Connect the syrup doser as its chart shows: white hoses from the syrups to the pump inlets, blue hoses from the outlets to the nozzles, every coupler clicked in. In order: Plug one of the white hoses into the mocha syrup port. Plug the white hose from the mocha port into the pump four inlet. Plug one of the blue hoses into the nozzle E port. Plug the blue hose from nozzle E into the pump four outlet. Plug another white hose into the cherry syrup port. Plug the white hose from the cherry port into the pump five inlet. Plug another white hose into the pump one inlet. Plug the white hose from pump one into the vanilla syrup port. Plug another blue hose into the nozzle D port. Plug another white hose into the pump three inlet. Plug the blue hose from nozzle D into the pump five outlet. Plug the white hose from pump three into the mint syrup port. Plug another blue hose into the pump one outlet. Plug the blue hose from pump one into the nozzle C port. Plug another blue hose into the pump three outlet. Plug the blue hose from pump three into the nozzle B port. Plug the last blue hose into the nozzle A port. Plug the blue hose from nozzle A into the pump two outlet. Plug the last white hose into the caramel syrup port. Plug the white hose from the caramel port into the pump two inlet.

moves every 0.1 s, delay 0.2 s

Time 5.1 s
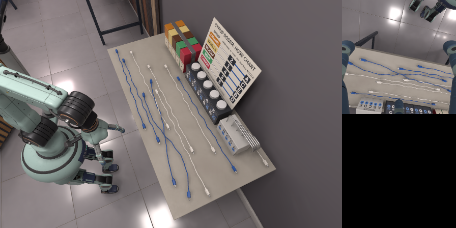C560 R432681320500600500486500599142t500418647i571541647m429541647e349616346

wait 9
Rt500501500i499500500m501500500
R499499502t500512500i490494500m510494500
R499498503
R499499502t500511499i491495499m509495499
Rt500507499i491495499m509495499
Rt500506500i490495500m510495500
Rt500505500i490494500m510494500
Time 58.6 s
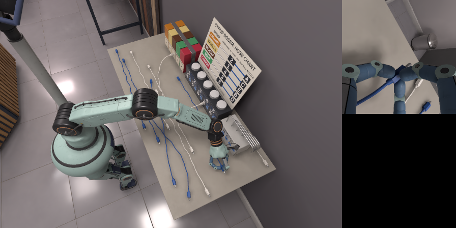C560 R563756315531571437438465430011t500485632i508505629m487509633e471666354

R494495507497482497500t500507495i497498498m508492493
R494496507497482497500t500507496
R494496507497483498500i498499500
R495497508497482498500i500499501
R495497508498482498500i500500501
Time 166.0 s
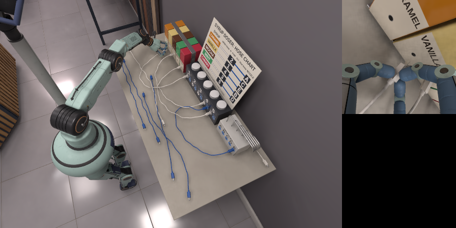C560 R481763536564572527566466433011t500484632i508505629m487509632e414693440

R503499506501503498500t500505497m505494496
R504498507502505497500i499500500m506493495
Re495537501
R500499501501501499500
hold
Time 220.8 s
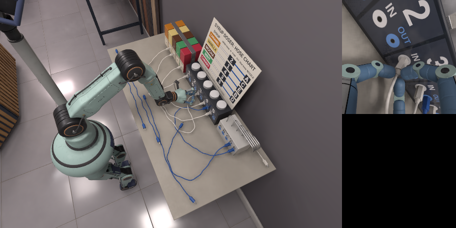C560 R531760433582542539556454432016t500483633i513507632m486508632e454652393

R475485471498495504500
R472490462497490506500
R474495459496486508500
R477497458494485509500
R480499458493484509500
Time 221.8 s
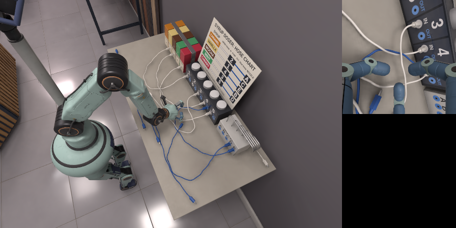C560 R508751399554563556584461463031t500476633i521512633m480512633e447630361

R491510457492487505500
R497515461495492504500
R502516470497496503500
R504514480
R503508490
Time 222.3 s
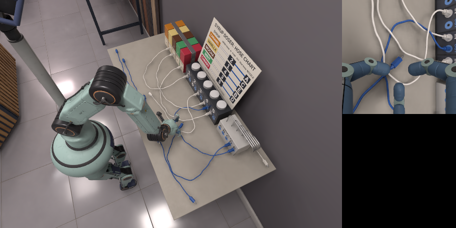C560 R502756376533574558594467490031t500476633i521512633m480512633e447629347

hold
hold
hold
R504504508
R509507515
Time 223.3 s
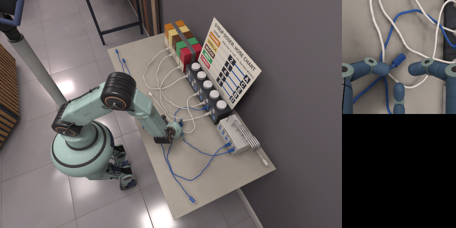C560 R507764379531575558594467492031t500476633i521512633m480512633e454637348

R501514503
R500508501
R500506500t500507501i495497500m505496500
Rt500512501i489494500m509493500
R501506500i489494500m509492500
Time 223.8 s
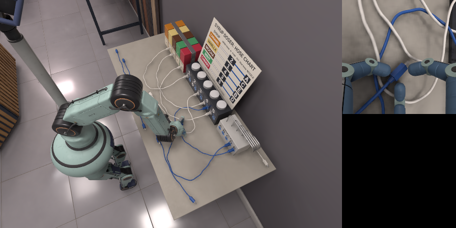C560 R510770384531575558594467492031t500478632i521512633m480513633e459642351

Rt500499500i498499499m501496499
Rt500502498i496497497m504494497
Rt500504497i495497496m506492495
hold
hold
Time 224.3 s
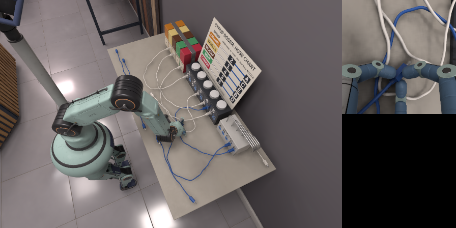C560 R510771383532575558594467492014t500486632i512507632m487512632e459643351

R500501501
R500496501
R500491501
R500484500
R500479499
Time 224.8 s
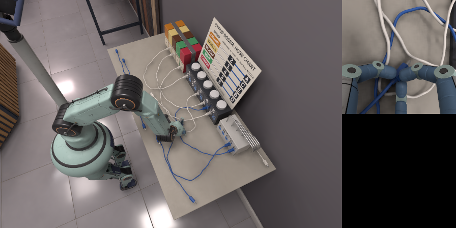C560 R510770384532575558594467492010t500487632i507505629m487511633e458642351

R500478500
R500481500
R500489500
hold
hold
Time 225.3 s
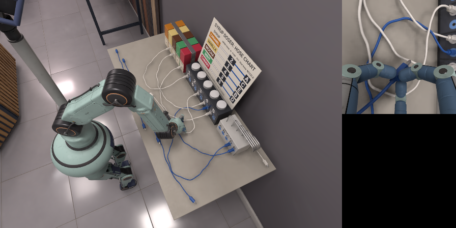C560 R510760384532575558594467492009t500487632i507504629m487511633e453635351

R511498501500503500500t500505497i499499499m507493495
R522496501501507500500t500506497i497498499m508492494
R525497501503512500500t500506496i497498498
R524497501505515501500m508492493
R522497501508515504500i498499499
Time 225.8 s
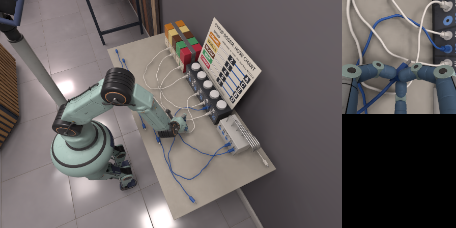C560 R514759384534575557594467487009t500487633i507504629m488511633e453635352

R519497500510513506500
R518498499512512507500
R517498500512512507500
R516498500512512506500
R515499501513512506500
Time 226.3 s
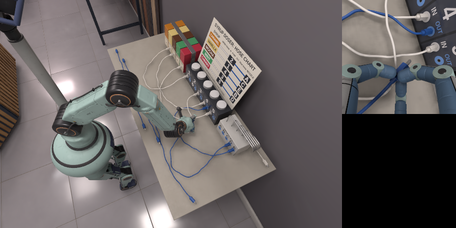C560 R526757385542570558589480460008t500487633i506503628m488511634e456639352

R516499500513512506500
R516500501513511505500t500507496i499500501m508491493
R516501501513511504500
R517502501514511504500
R521504502514509505500
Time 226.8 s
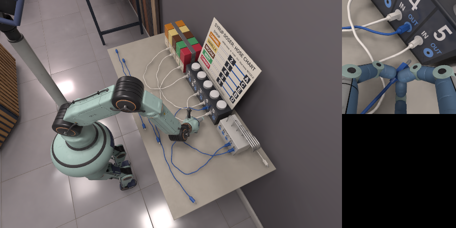C560 R535756385547561564579503439008t500487633i506503628m488511634e460644350

R523508503512506505500
R520511504507503502500
R515512504503501500500
R508508503
hold
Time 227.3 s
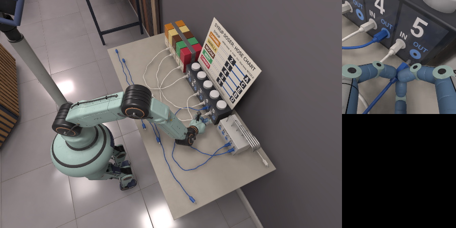C560 R546759387551552569569523431008t500487633i506504629m488511634e466655349

Rt500507495i500500501m508490492
hold
Rt500508494i499499500m509489491
R503499502500502501500m510489490
R506498505500503502500
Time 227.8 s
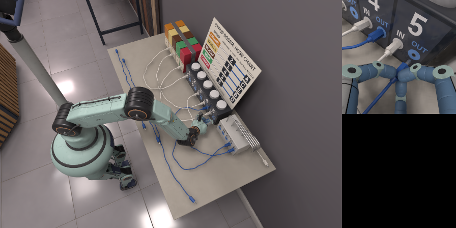C560 R548761388552551569569523431008t500487633i506504629m488511634e467657349

R506500505
R505502503
R504503501
R503502501
R503500501501503497500
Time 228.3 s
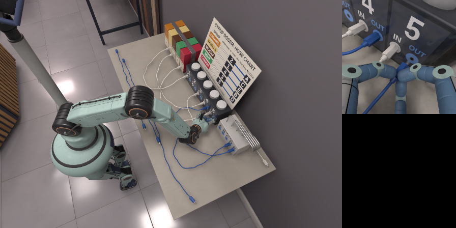C560 R550761390552552568567525430008t500487633i506504629m488511634e468658351

R502498500502505494500
R502497500503506493500
R503497500503506493500
R503499500503506493500
R503499500502505494500
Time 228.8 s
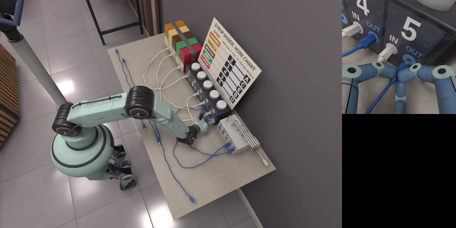C560 R552761390560546566564522426008t500486633i506503629m487510634e468659351

R504499501502504496500
R505499502501502497500
R504500501501501498500
R503500501
hold
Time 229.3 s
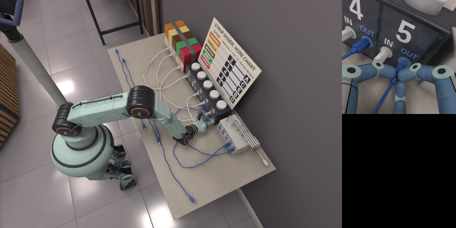C560 R553760390568539562560520422009t500486633i506503629m487510633e469660353

hold
R499499499
R497499499i498499499m509491492
R497500499t500503498i499500499m503497497
Rt500499500i501501500m499500500
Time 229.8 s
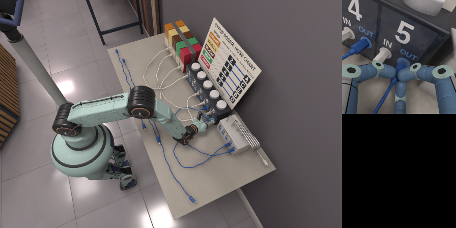C560 R553760390569538562560520422009t500486633i506503629m487510633e469660353

Rt500496500i503502500m497501500
Rt500496500i504502501m496501500
hold
Ri505503502m500499500
Ri505503502m501498499
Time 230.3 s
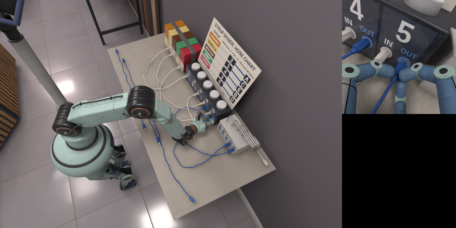C560 R552760389569537562560520422014t500483633i508505629m485511633e469660353

Ri505503502m501497499
hold
R499500500i502501501
R497501500500500498500
R496502499500500496500
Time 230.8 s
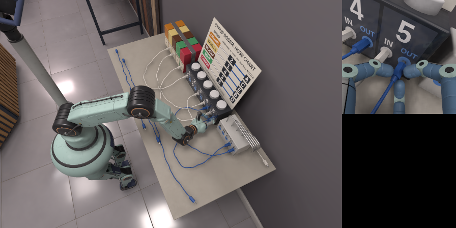C560 R552760389569537562560520422019t500482633i514508632m485509633e469660353

R496503499501500495500
R496502499501500496500t500506500i496498501m504497500
hold
R500500500500500499500i496498500m504497500
R502499501t500502498i497498498m503499498
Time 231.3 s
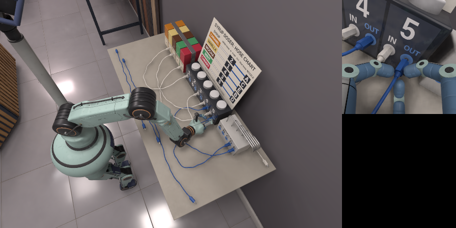C560 R551761389571533562561517422015t500485633i514508633m486508633e469662352

R502499501t500506496i492495494m508496495
R503499501t500502499i497498498m503499498
R505499501t500503498i496497497m505497497
R508498502t500506497i493496496m508495495
R510499504t500506496i493496496m509495494
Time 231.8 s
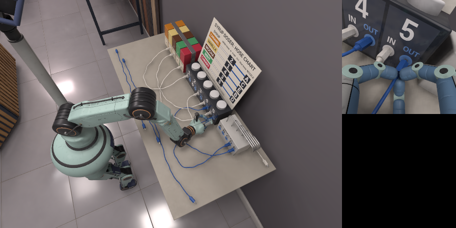C560 R551761389571532562561516422006t500489632i508505631m489506632e469662352

R511499505t500507495i492496495m510494493
R513499506t500507496
R513499505t500508496i494497496m511494493
R511498503
R511499504t500510495i492496495m514493492
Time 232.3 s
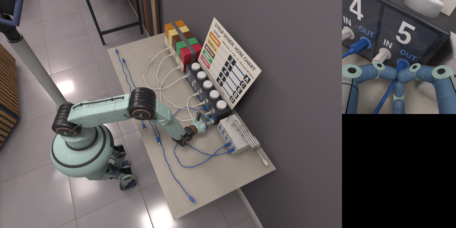C560 R554760390571533563561517422004t500488631i505503628m489506630e470663353

R510501506i492495494m514492491
R509502506
R508502506
R504501503i491495494
R499500500
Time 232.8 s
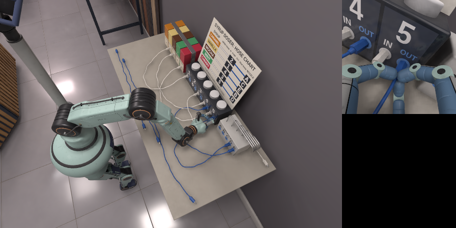C560 R554761390571532563561516422004t500488631i505503628m489506630e470663353

R496500498
R494500497i493496495m513492491
R494500498t500508495i495497497m511493492
Rt500506497i497498499m509494494
Rt500504498i499499500m506495496
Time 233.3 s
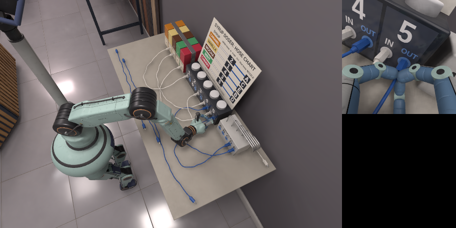C560 R552761389571532562561516422002t500490632i504503629m491507633e470662353

R499499499i500499501m504496497
Rt500503498i500500501
Rt500499499i504502501m500499498
R500499499t500492500i511506502m493503499
R498494495t500486501i515508502m489505499
R493488491t500488501i513507502m489505501
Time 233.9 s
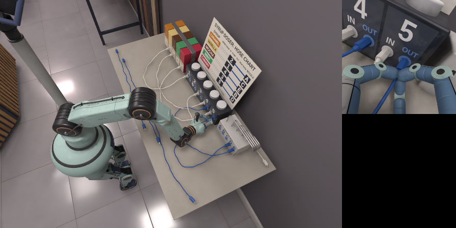C560 R552761389571532562561516422003t500489633i506504630m491507633e469662352

R482484494t500493500m493504501
R471484500499498500500
R466487507495492499500
R465491512492486499500
R471495512492483499500
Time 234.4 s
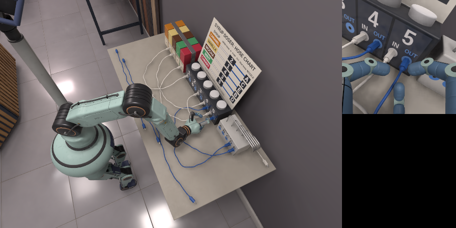C560 R542754387570533563562515423031t500476633i521512633m480512633e466654351

R477497510492482498500
R481498509491482498500
R482498509491482498500
R482499508492482498500
R482499508493482497500
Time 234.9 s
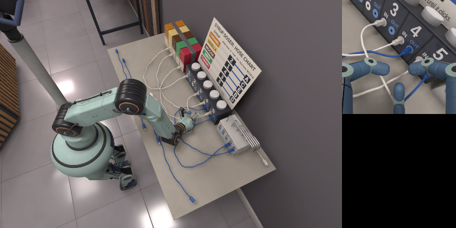C560 R528752393550542576583501445032t500476633i521512633m480512633e461647350

R483499508493482497500
R483499509492482496500
R482499510493482496500
R482499510493482496500
R482500510493482495500
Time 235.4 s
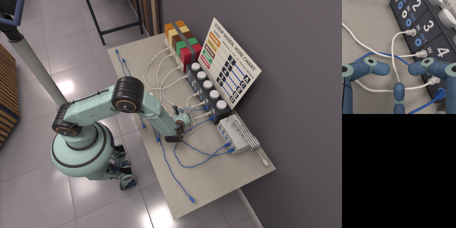C560 R517751397527550582596489475032t500476633i521512633m480512633e459644350

R482500510494483494500
R482500510494483494500
R482500510494483494500
R482500510494482494500
R482500510495482494500
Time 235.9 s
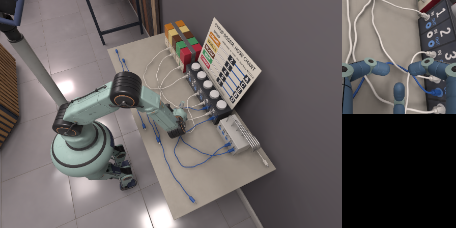C560 R506751402506558581597478509032t500476633i521512633m480512633e458641353

R481500511495483493500
R481500511496483492500
R480500511496482493500
R480500511496482494500
R480501512496481495500
